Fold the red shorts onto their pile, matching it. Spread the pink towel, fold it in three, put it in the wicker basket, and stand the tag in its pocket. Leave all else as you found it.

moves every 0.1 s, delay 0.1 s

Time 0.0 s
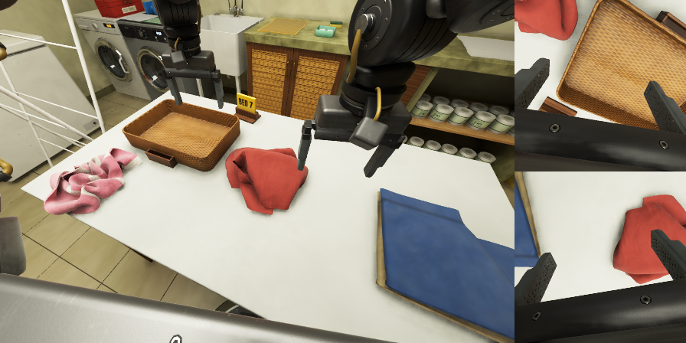C549 R536567309500600500401500514110e579467266 L461571373500600500401500514110e425496321 E508549

hold
E491501
E467503
E435507
E401510
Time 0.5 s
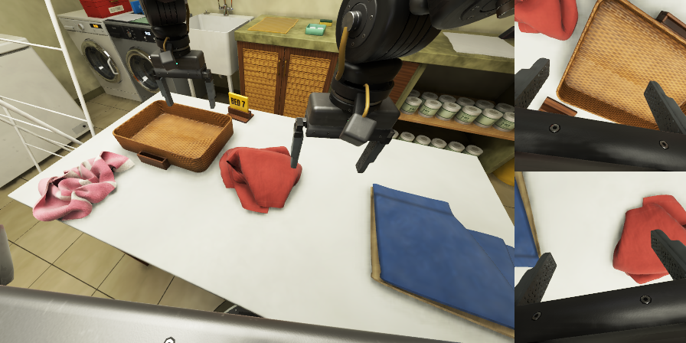C550 R530566311500600500400500507110e577467272 L451571370500600500400500507110e419495316 E504550

E378513
E367514
E371514
E391512
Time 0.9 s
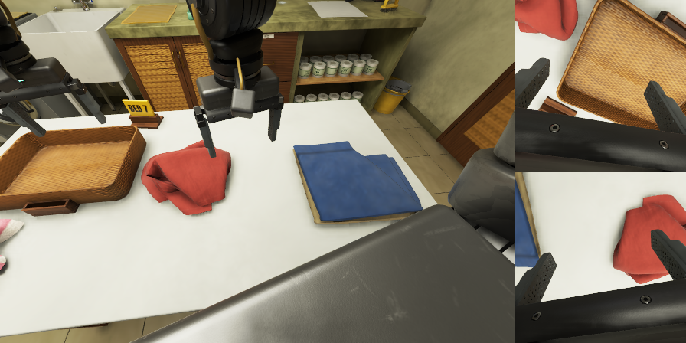C553 R488565316500600500410500457110e547466305 L389570329500600500410500457110e388494266 E474553

E423508
hold
hold
hold
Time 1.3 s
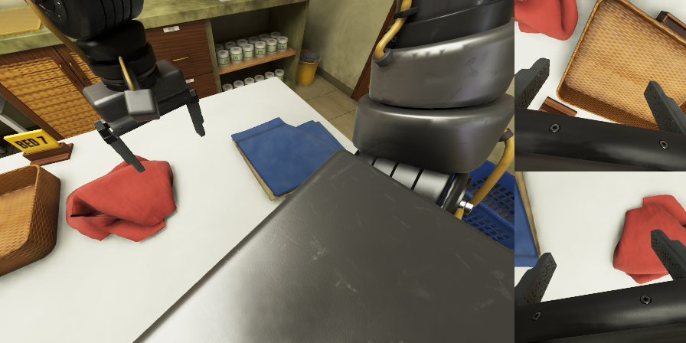C555 R461565308500600500428500430110e522465317 L364570289500600500428500430110e383494228 E456555

hold
hold
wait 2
B498500496
B493500484
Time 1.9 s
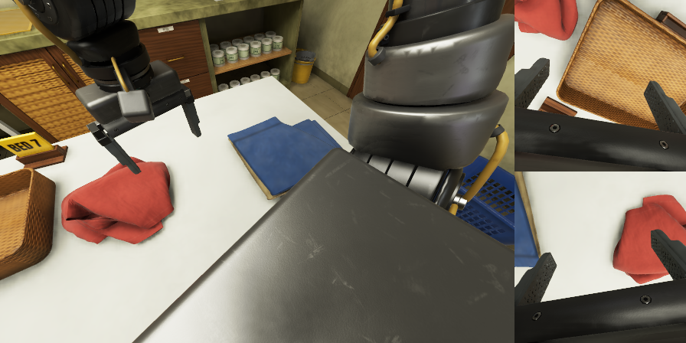C555 R461565308500600500429500430110e521465317 L364569287500600500429500430110e384494227 E455555

B486500465
R503499500 L503498501 B480501449
B476501439
B476501441
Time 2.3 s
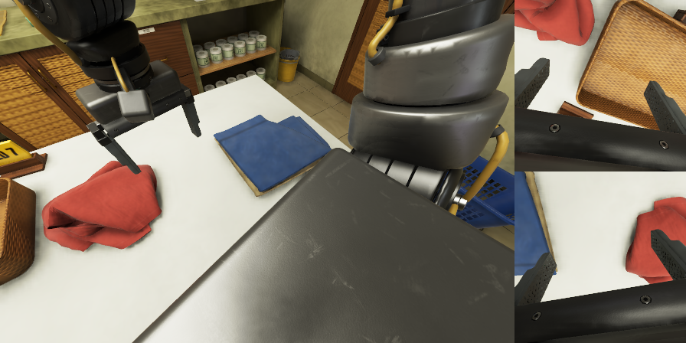C555 R461565308500600500429500430110e522465317 L364570287500600500429500430110e384494227 E455555

L500500500 B479501448
L498501499 B485501462
B492500481
L498501499
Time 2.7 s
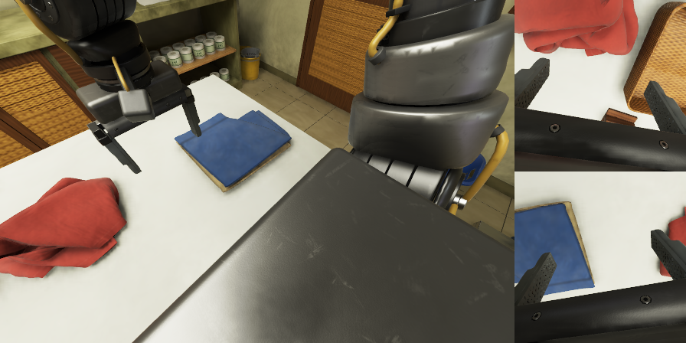C555 R461565308500600500429500430110e520465317 L364569287500600500429500430110e383494228 E455555

R498501500
L498501499
hold
hold
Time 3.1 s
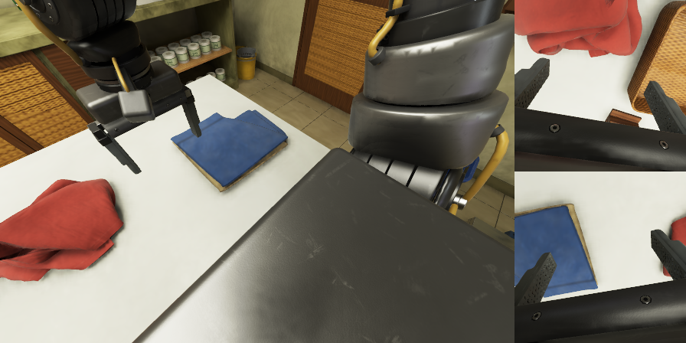C555 R461565308500600500429500430110e521465317 L364570287500600500429500430110e384494227 E455555

hold
hold
hold
R500498500 L500498500
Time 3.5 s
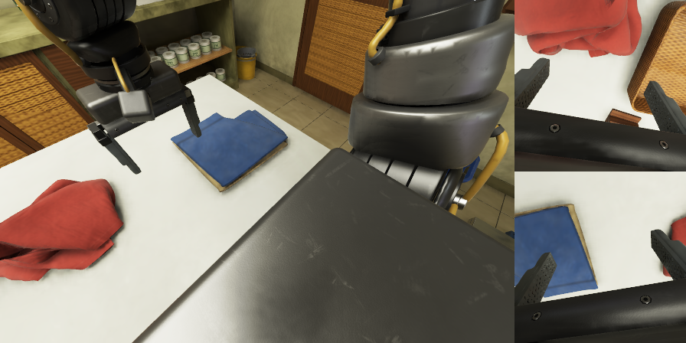C555 R461565308500600500429500430110e521465317 L364570287500600500429500430110e384494227 E455555

R501494500e500494500 L501494500e500494500
R500488500e500488500 L501488500e500488500
R500483500e499482500 L500483500e499482500
R500478500e500479500 L500478500e500479500
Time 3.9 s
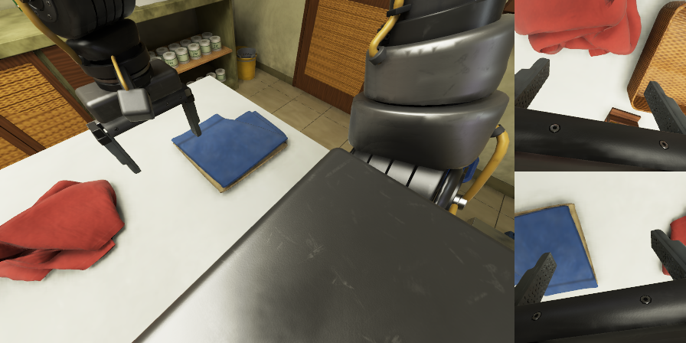C555 R461565308500600500429500430110e521465317 L364569287500600500429500430110e384494227 E455555

R500474500e502476499 L500473500e501476500
R500472500e503476499 L500471500e502474500
R501473500e502476499 L500473500e502475500
R500475499e501477500 L500476500e501476500
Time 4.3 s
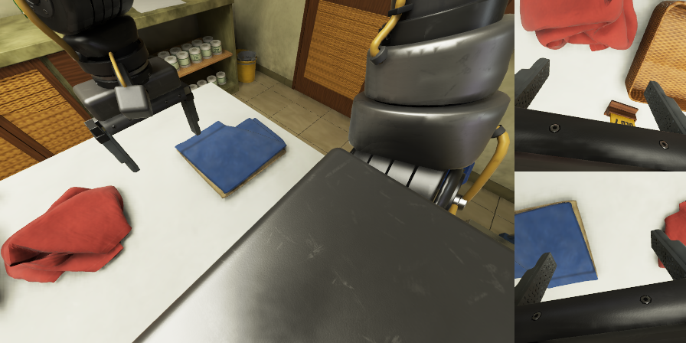C555 R461564308500600500429500430110e522465316 L364568287500600500429500430110e384493227 E455555

R500478500e499478500 L500479500e499478500
R500479500e499478501 L500479500e499478500
R500478500e500477500 L500478500e500477500
R500478500e499477500 L501477500e500477500
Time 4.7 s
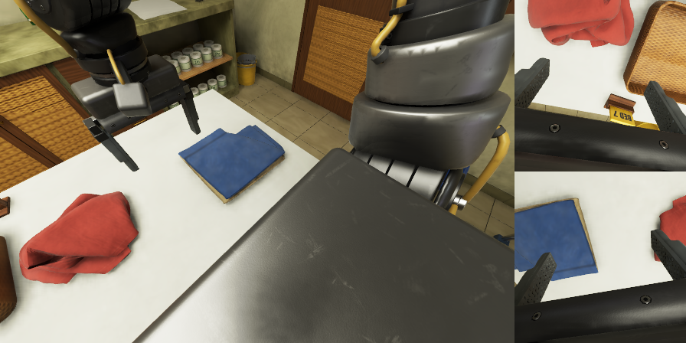C555 R461563308500600500429500430110e522463317 L364568287500600500429500430110e384492227 E455555

R500477500e500477500 L501476500e500477500
R501476500e500477500 L500476499e500477500
R500477500e500477500 L500478500e500477500
R500477500e500477500 L500478500e500477500
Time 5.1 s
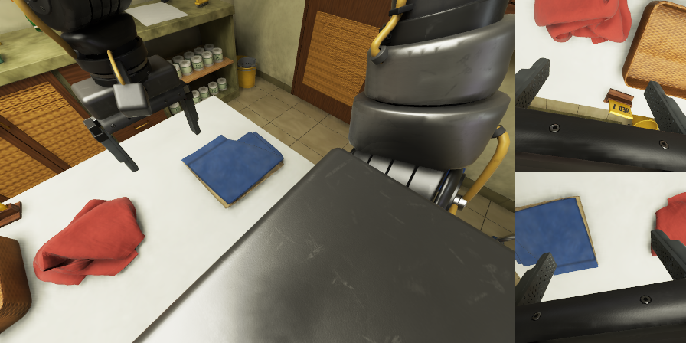C555 R461563308500600500429500430110e522465316 L364568287500600500429500430110e384493227 E455555

R500478500e499478500 L500478500e500478500
R500477500e500477500 L500477500e500478500
R500478500e500478500 L500478500e499478500
R500478499e500478500 L500478500e500478500
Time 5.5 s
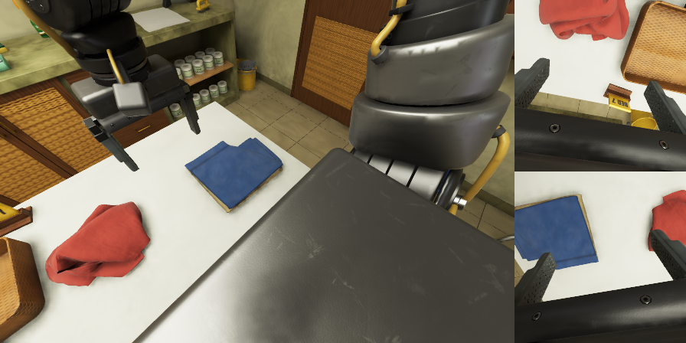C555 R461563308500600500429500430110e522465316 L364568287500600500429500430110e384493227 E455555

R500479499e500478500 L500478500e500478500
R501479500e500478500 L500478500e500478500
R501478500e500478500 L500477500e500478500
R500479500e499478501 L500479500e499479500
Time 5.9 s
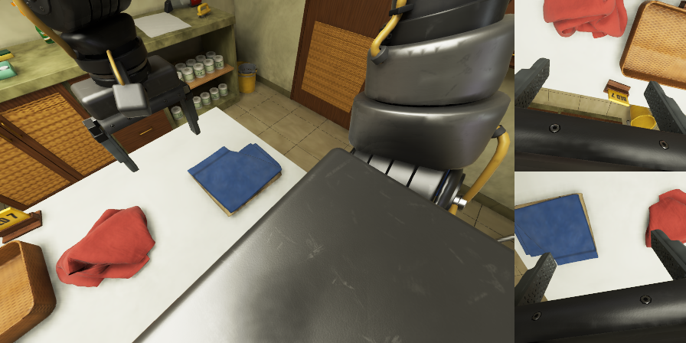C555 R461563308500600500429500430110e522465316 L364568287500600500429500430110e384493227 E455555

R500483500e496479502 L501483500e497480499
R500489500e496485502 L501490500e497486499
L500495500
hold
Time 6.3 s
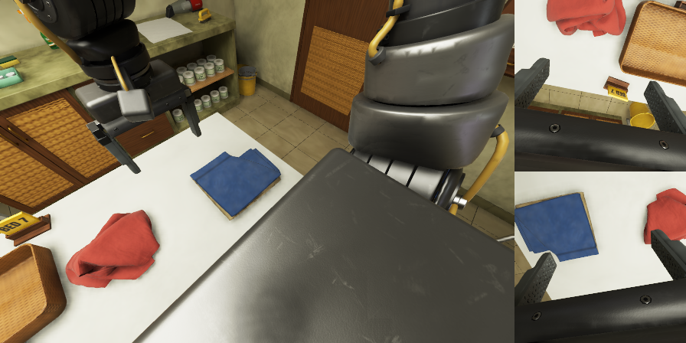C555 R461565308500600500429500430110e521465317 L364570287500600500429500430110e383494227 E455555

hold
hold
hold
E507501
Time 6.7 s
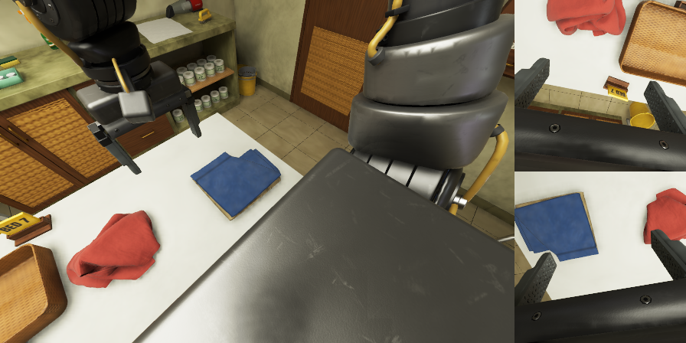C555 R461565308500600500429500430110e521465317 L364570287500600500429500430110e384494227 E455555

E530505
E563509
L500500500 E597514
E621517
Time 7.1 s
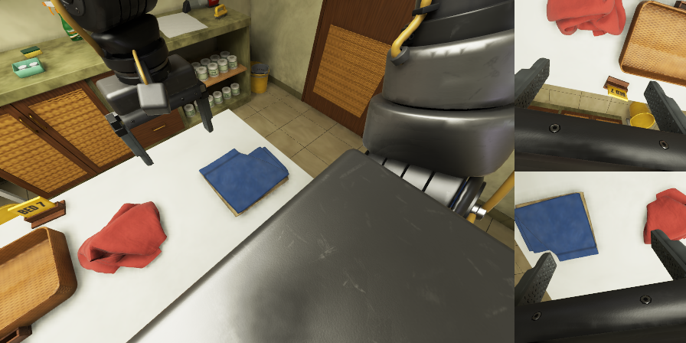C556 R469565312500600500422500438110e530465315 L370569302500600500422500438110e384494240 E461556

E630518
E624517
E603514
E568510
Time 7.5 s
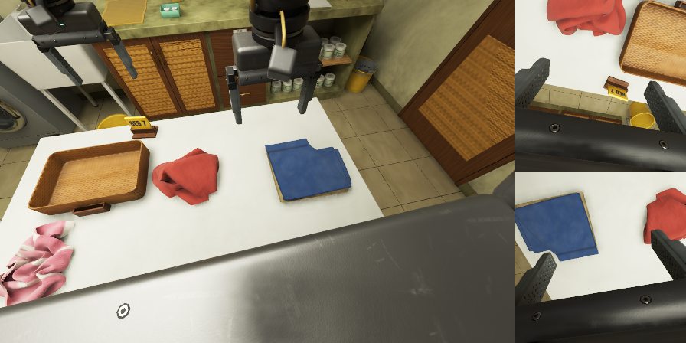C560 R512564318500600500401500485110e566464290 L422568359500600500401500485110e403492299 E491560

hold
hold
hold
hold
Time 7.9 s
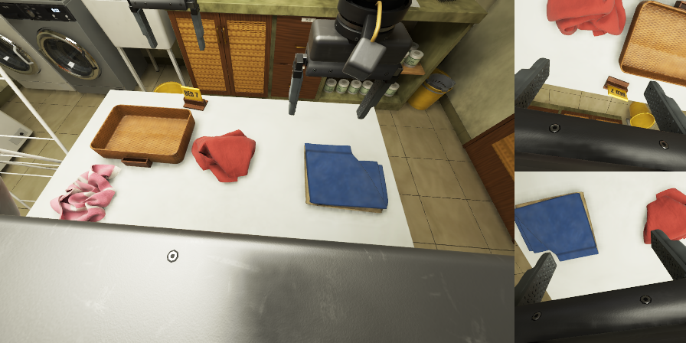C562 R531563314500600500400500508110e577463274 L453568374500600500400500508110e420492320 E505562

hold
hold
L500505501501507501500
L499511503501514501495
L499515504502519501500
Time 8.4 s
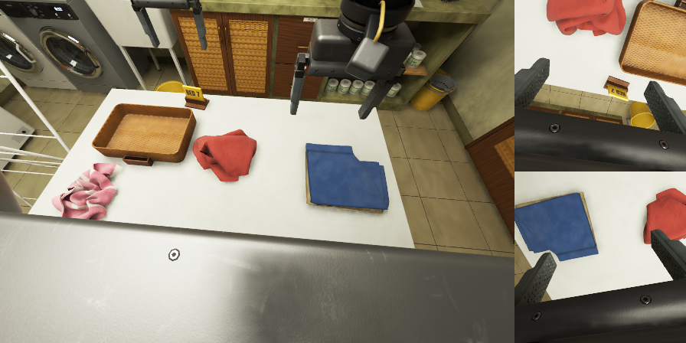C562 R532563313500600500400500509110e578463273 L453568374500600500401500512110e420492320 E505562

L499516504502520501493
L499516503502519502500
L499515503502519502497
L500514504502519502500
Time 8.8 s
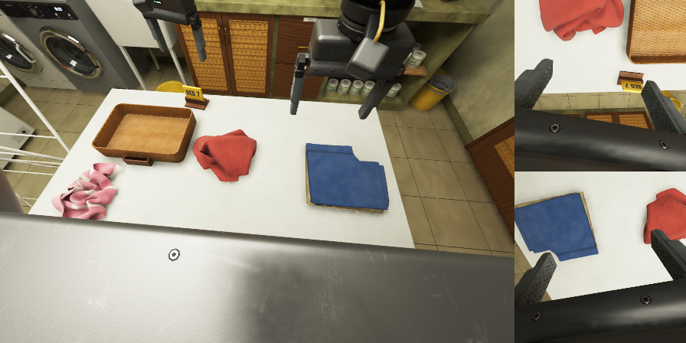C562 R532563313500600500400500509110e578463273 L453574376498600503407497537103e420494322 E505562

L500514504502519501500
L500515504502519501500e495509505
L499515504502519501495e493512507
L500515504502519502500e495511506
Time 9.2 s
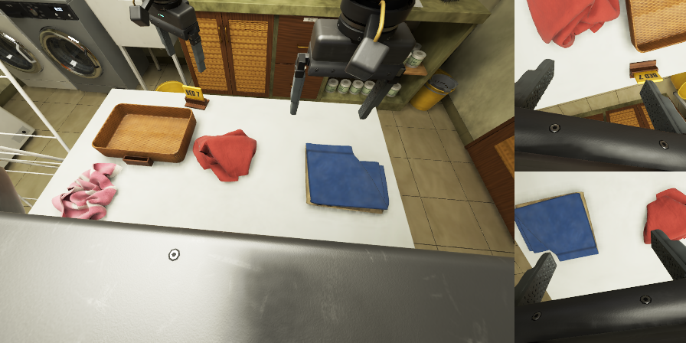C562 R532563313500600500400500509110e577463273 L453580378497600506420494559100e418496323 E505562

L500515504502518502500
L500515503502519502500
L500514503502519501495e493512506
L500514503502519501500
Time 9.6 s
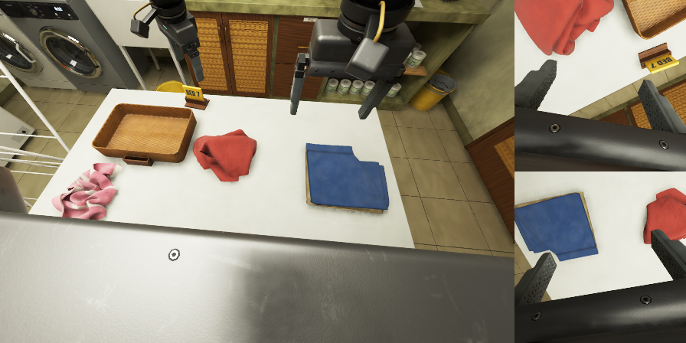C562 R532563313500600500400500509110e578463273 L453586379497600509438491578095e417500325 E505562

L499516504502519501500
L499515505502519502500e496510504
L500515504501518502495e495514506
L501514504502518501500
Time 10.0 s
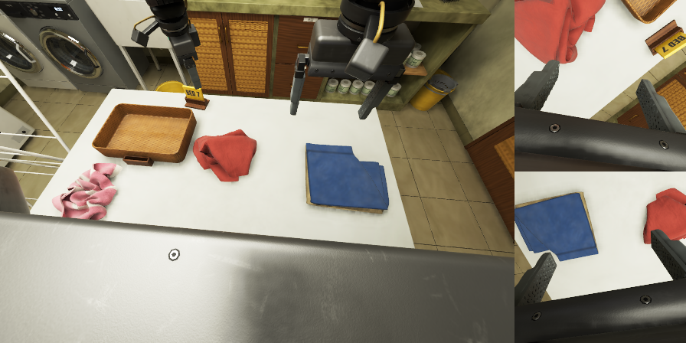C562 R532563313500600500400500509110e578463273 L453591380498599512457488590090e415505327 E505562

L500515504502519501500
L500515503502519502500e495510503
L500515503502519502495e494514504
L500515504502519501500
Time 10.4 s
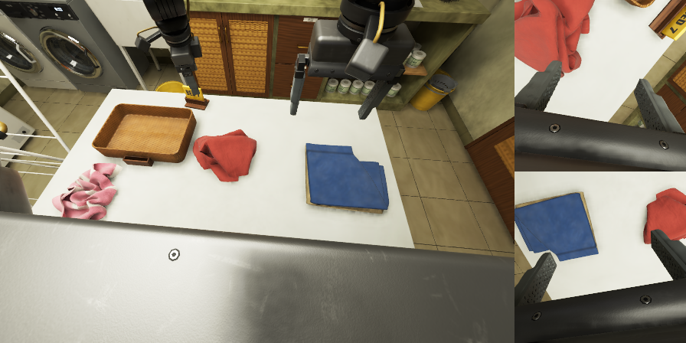C562 R532563313500600500400500509110e578463273 L453598382499599515485485598085e413509329 E505562

L500515504502519501500
L500516504502519503500
L500518503502518504497
L501519504502518505500e503512506
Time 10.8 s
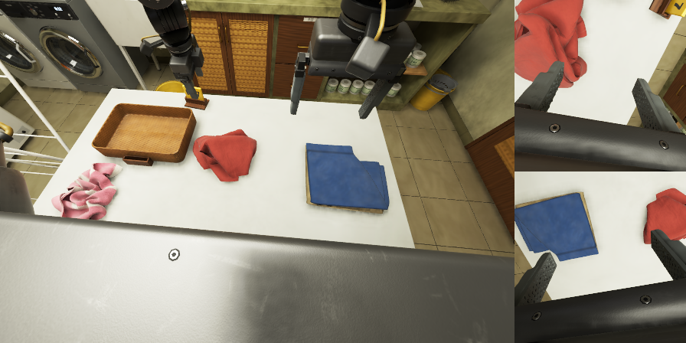C562 R532563313500600500400500509110e578463273 L453604384501598518511482598080e411513330 E505562

L501520504502518505500
L500520505502519505500
R500500500 L499521504502519505496e499517505
L500519504502518504500
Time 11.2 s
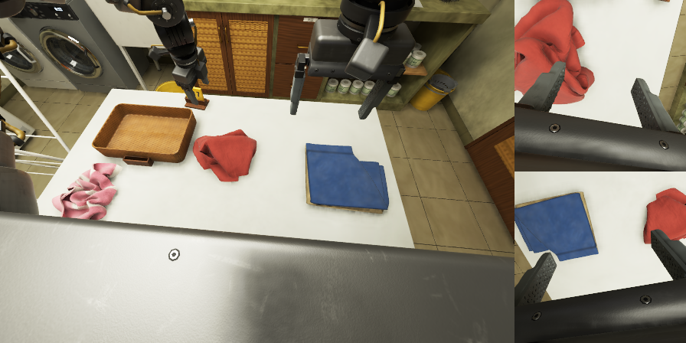C562 R532563313500600500400500509110e578463273 L453612385499598520536482591077e413518333 E505562

L500520504503518504500
L500519504503518505500e502514505
L500520503502519505497e499518505
L501519504502518505500
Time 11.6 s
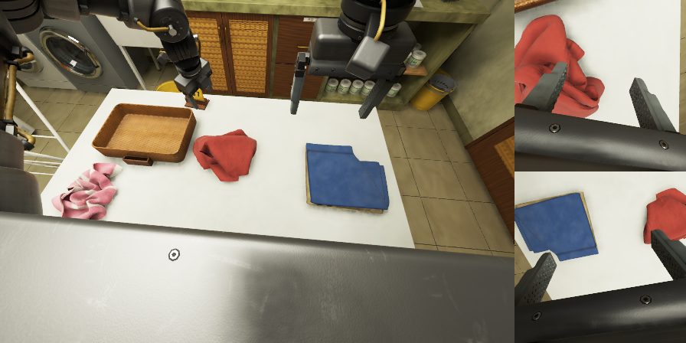C562 R532563313500600500400500509110e578463273 L453619387499597523557482580073e413524335 E505562

L500520505502518505500
L501520504502518504500e500515503
L500519504503518504497e497519503
L500519504503518504500e494521502
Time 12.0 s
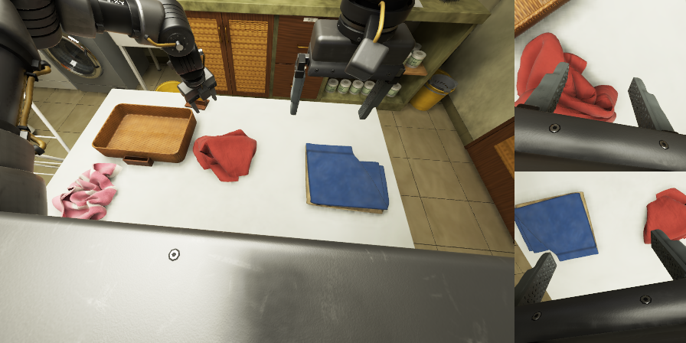C562 R532563313500600500400500509110e578463273 L453628389498597526578485561070e413530336 E505562

L500519504502518505500e496521502
L500520504502519505500
L501520504502519505496
L501520504503519505500e499515501
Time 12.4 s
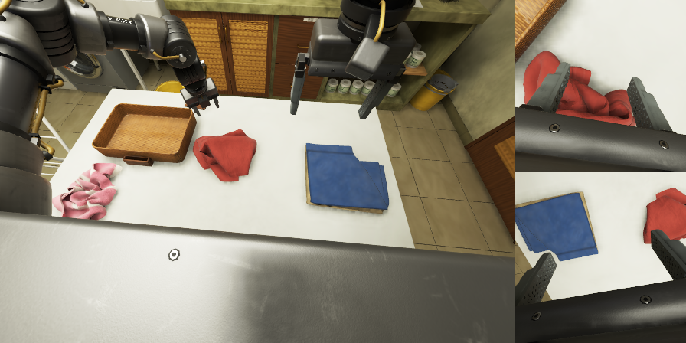C562 R532563314500600500400500509110e578463273 L453636390499596529591489539067e412538337 E505562

L501519504503518505500e498519501
L500520504502518504500
L501519504502518504497
L501520504502518505500e500515500
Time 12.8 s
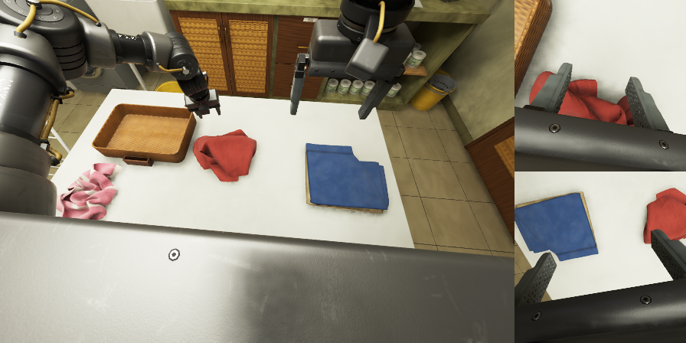C562 R532563314500600500400500509110e578463273 L453644392501595532599494514063e412545338 E505562

L502518504502517505500e500515500
L501512502501512503500e497512499
L500505501501505501500e497505499
L499500500
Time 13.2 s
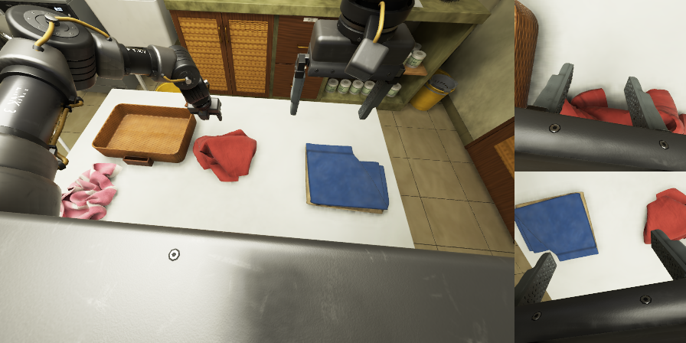C562 R532563313500600500400500509110e578463273 L454650393503594534600500492060e412550338 E505562

hold
hold
L500506496496500500503
L500513492492500500506
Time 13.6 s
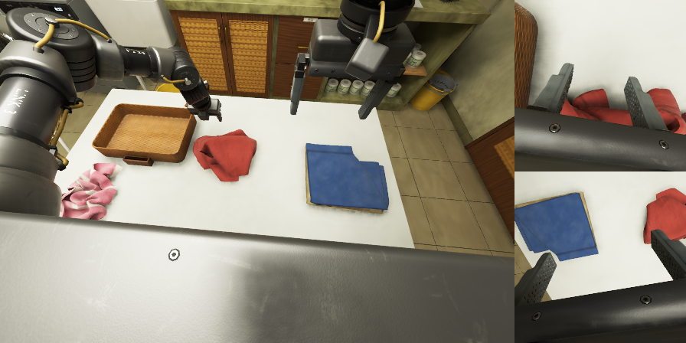C562 R532563314500600500400500509110e578463273 L454651394503594534600500491060e412551338 E505562

L500517490489500501500
L501517490489500501503
L500516489489500501500
L500516489489500501503
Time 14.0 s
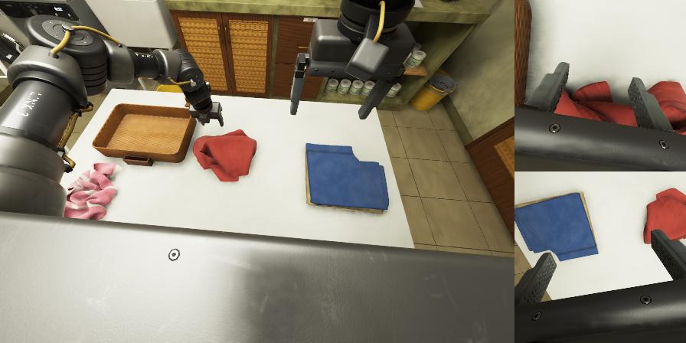C562 R532563313500600500400500509110e578463273 L453656390502597522600500491069e416554338 E505562

L500516490489500501500
L500516490490500501500
L500514493492500501500
L499512495
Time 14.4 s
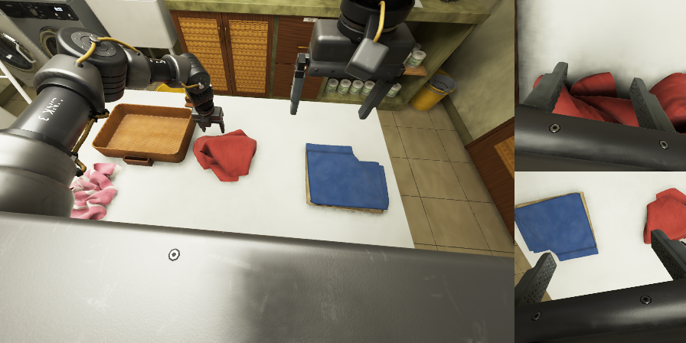C562 R532563313500600500400500509110e578463273 L454663386501600508600500491072e422559339 E505562

L500511497497500500500
L499511496498500500500
L500511496497500500500
L500510497
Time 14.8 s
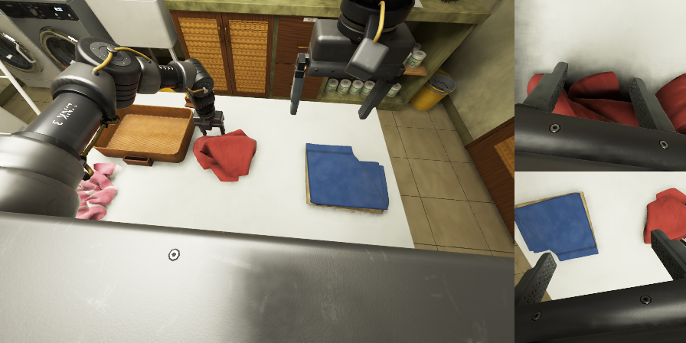C562 R532563313500600500400500509110e578463273 L453667384500600502600500491072e426563339 E505562

L500507498
L500503499
hold
hold
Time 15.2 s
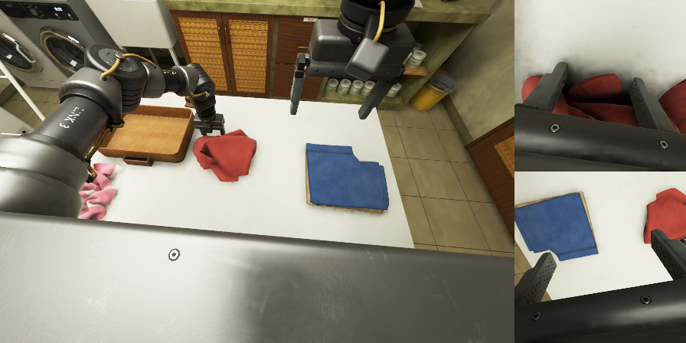C562 R532563313500600500400500509110e578463273 L453670384500600500600500491072e427565339 E505562

L500502499
L500503497
L500504496
L499504496
L499504497499500500500
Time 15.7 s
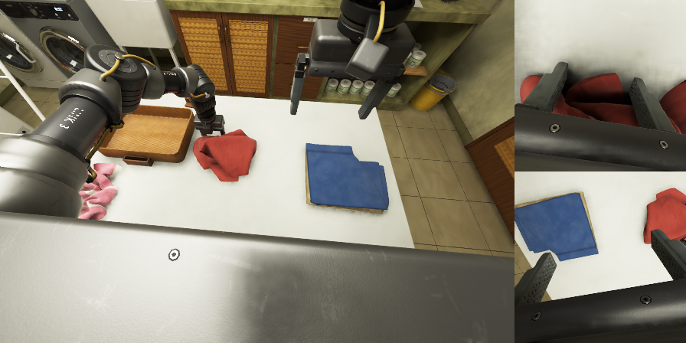C562 R532563313500600500400500509110e578463273 L453671383500600501600500491072e427565339 E505562

hold
hold
hold
L500502497499500500490
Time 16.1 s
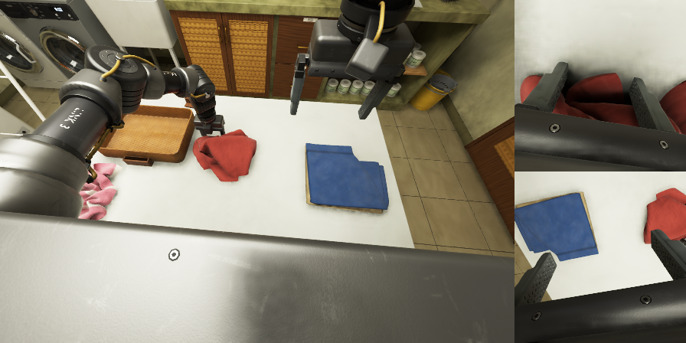C562 R532563314500600500400500509110e577463274 L453671383500600501600500491072e427566339 E505562

L500500497499500500490
L499500497500500500490
L499500499500500500490
hold
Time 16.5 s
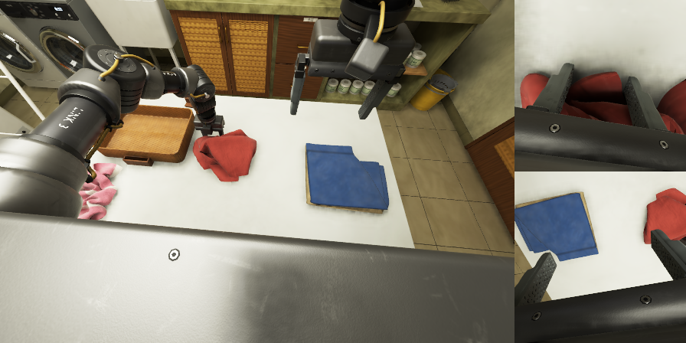C562 R532563313500600500400500509110e578463273 L453671382500600500600500491054e427565339 E505562

hold
hold
L501500500500500500493
hold
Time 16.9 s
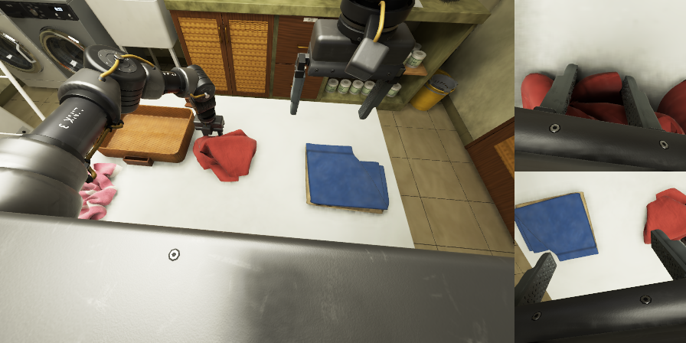C562 R532563313500600500400500509110e578463273 L453671382500600500600500491046e427565339 E505562

hold
hold
L500500500500500500493
hold
L500500500500500500497
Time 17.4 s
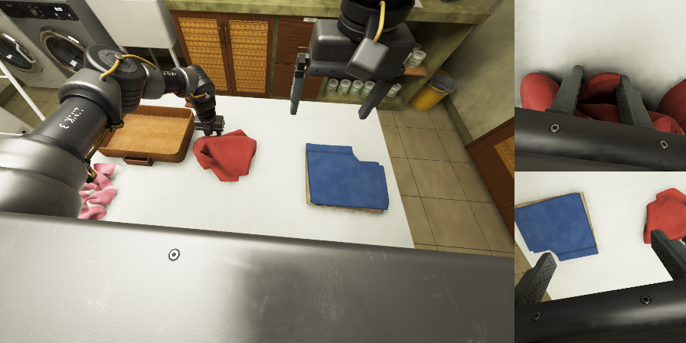C562 R532563313500600500400500509110e578463273 L453671382500600500600500491038e427565339 E505562

hold
L500500500500500500495
hold
L500500499500500500497
